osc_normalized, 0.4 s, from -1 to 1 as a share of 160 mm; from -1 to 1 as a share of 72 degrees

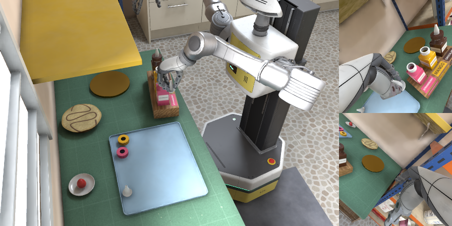R 406 -418 1064, 0 0 -100, 100 0 0, 104, tips 9 -10 133, 25 112 135, 7 113 135, -11 113 131. L 546 101 1023, 0 0 -100, -80 60 0, 10, tips 16 -33 134, 25 -59 135, 6 -59 136, -11 -53 131. Base. Camera 960 938 1815, -31 -63 -71, -90 44 0

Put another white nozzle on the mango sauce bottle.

[0.001, -0.002, -0.001, 0.000, 0.000, 0.000, -1.00, 0.000, 0.000, 0.000, 0.000, 0.000, 0.000, 0.000, 0.000, 0.000, 0.000, 0.000, 0.000, -0.113, -0.628, 0.097, 0.000, 0.000, 0.000, 1.00, 0.000, 0.011, 0.004, 0.006, -0.005, 0.005, 0.001, -0.009, 0.000, 0.000, 0.000, 0.000, 0.000, 0.000, 0.000]
